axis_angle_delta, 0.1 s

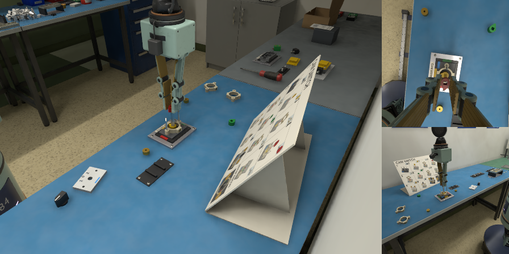R 613 248 119, 0 0 -100, 87 -50 0, 20. Base. Camera 764 -453 553, -11 80 -59, 99 13 -1

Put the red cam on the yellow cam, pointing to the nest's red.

position: 0.0 0.0 -0.9; rotation: 0.60 -0.66 -0.45 0.1; gripper: 1.7
base: 0.0 0.0 0.0
